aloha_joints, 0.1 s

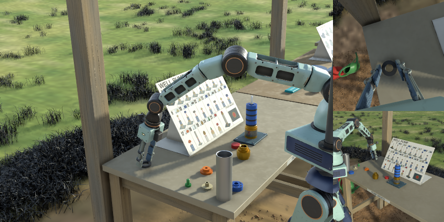R joints -50 69 -9 57 1 38 26, 559 501 849, 28 11 -95, 37 -93 0, 50. Torso joints 423. Base. Camera -872 1195 1656, 81 -46 -35, -51 -86 -4
[-0.879, 1.209, -0.154, 1.000, 0.015, 0.660, 0.457, 0.36, 0.423, 0.000, 0.000, 0.000]

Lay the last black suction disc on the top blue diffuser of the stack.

[-0.848, 1.082, -0.145, 1.168, 0.010, 0.618, 0.414, 0.30, 0.423, 0.000, 0.000, 0.000]
